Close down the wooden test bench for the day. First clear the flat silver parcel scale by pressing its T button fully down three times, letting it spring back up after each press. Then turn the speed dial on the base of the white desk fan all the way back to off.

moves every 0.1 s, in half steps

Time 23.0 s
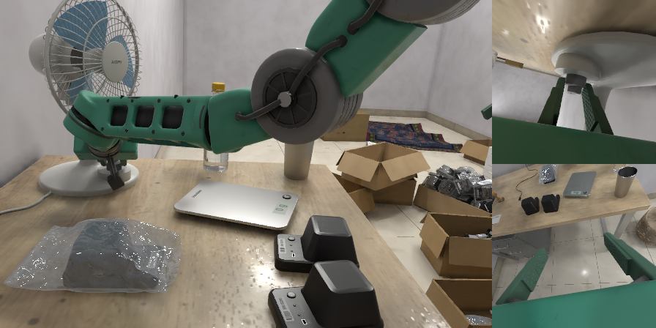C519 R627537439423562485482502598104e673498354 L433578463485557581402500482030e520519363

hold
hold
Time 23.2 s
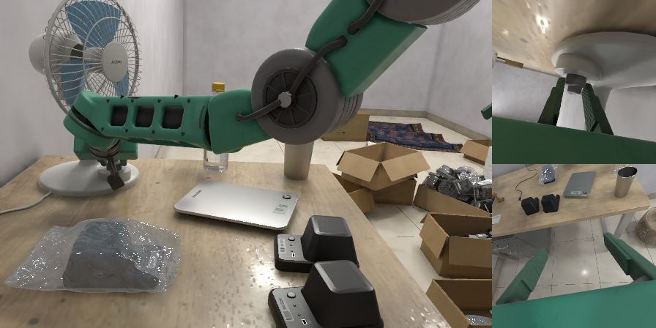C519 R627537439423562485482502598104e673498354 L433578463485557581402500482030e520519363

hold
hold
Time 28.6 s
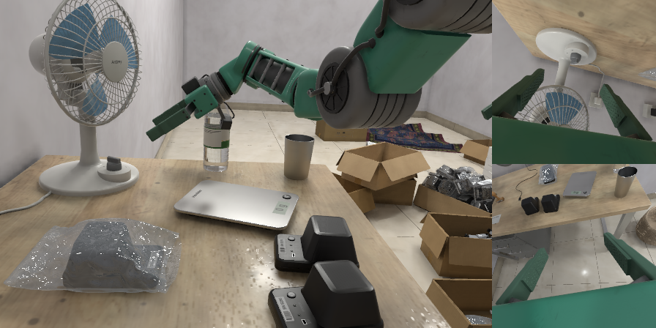C519 R627537439423562485482502598104e673498354 L455557461419557491511500401104e540518378

hold
hold
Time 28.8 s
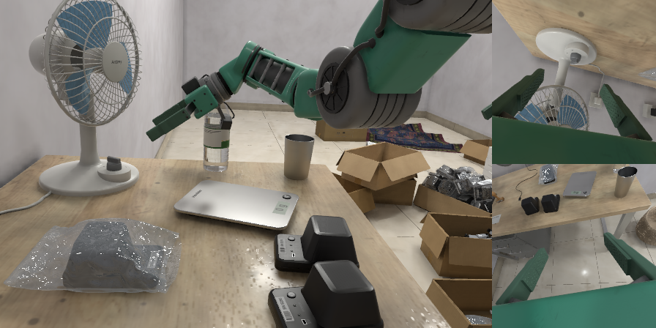C519 R627537439423562485482502598104e673498354 L455557461419557491511500401104e540518378

hold
hold
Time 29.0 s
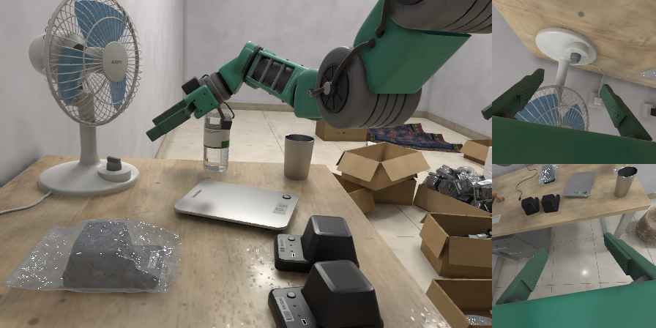C519 R627537439423562485482502598104e673498354 L455557461419557491511500401104e540518378

hold
hold
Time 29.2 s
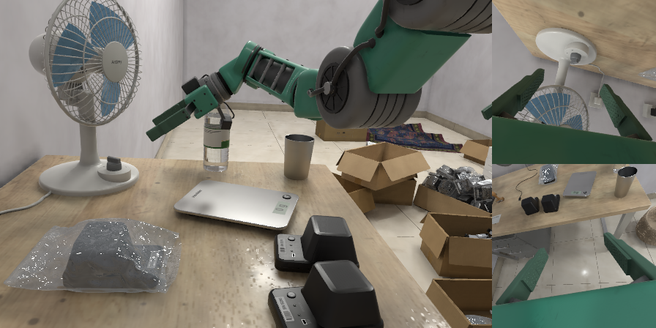C519 R627537439423562485482502598104e673498354 L455557461419557491511500401104e540518378

hold
hold
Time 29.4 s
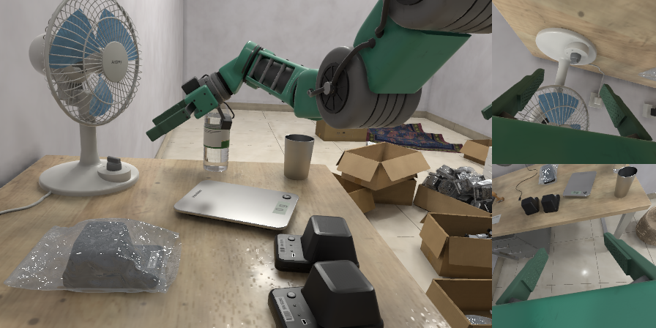C519 R627537439423562485482502598104e673498354 L455557461419557491511500401104e540518378

hold
hold
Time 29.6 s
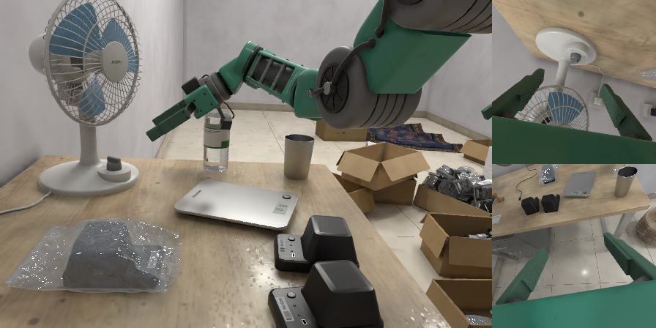C519 R627537439423562485482502598104e673498354 L455557461419557491511500401104e540518378

hold
hold
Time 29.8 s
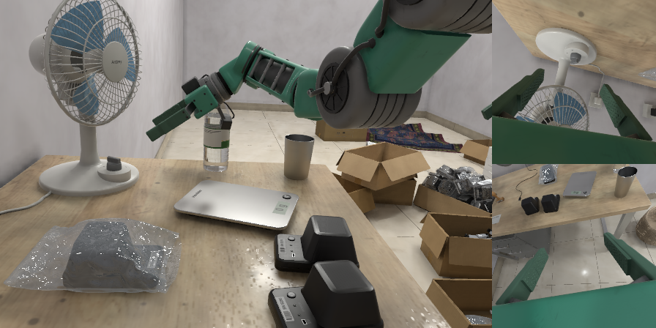C519 R627537439423562485482502598104e673498354 L455557461419557491511500401104e540518378

hold
hold
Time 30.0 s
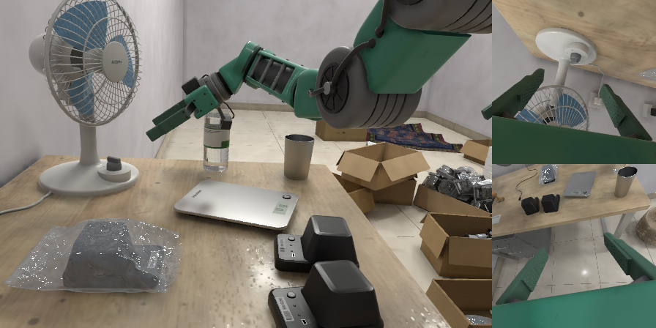C519 R627537439423562485482502598104e673498354 L455557461419557491511500401104e540518378

hold
hold
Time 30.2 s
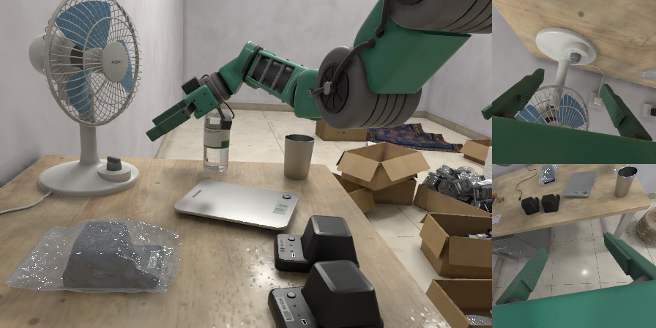C519 R627537439423562485482502598104e673498354 L455557461419557491511500401104e540518378

hold
hold
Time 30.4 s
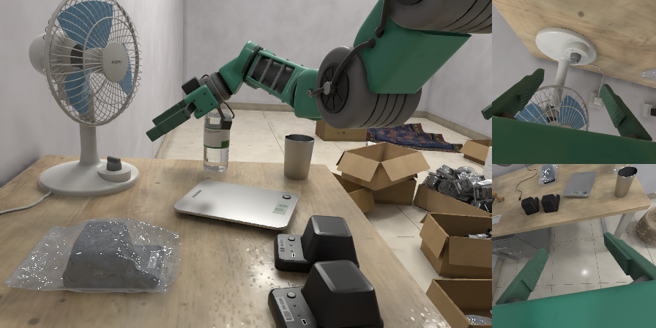C519 R627537439423562485482502598104e673498354 L455557461419557491511500401104e540518378

hold
hold
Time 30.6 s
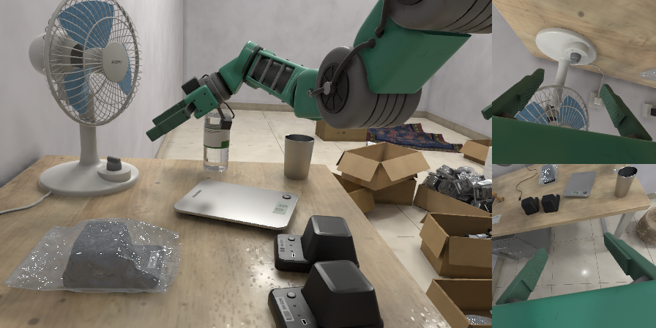C519 R627537439423562485482502598104e673498354 L455557461419557491511500401104e540518378

hold
hold
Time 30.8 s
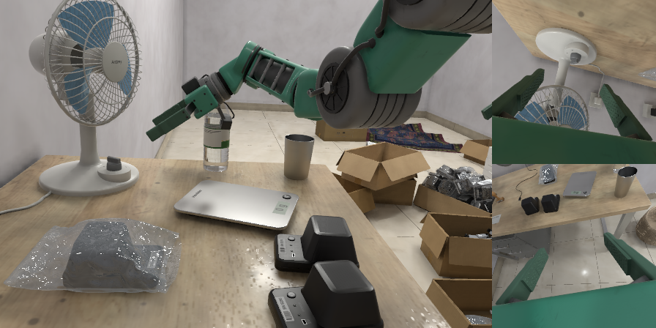C519 R627537439423562485482502598104e673498354 L455557461419557491511500401104e540518378

hold
hold
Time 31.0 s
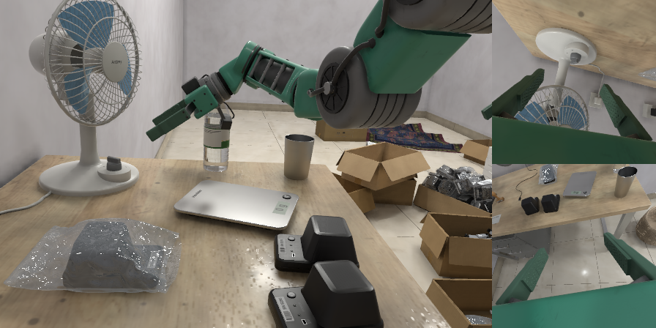C519 R627537439423562485482502598104e673498354 L455557461419557491511500401104e540518378

hold
hold
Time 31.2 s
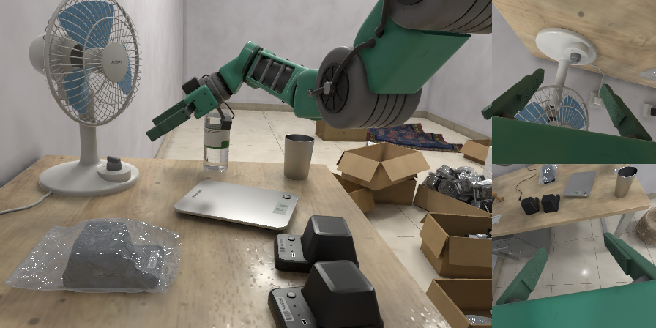C519 R627537439423562485482502598104e673498354 L455557461419557491511500401104e540518378

done
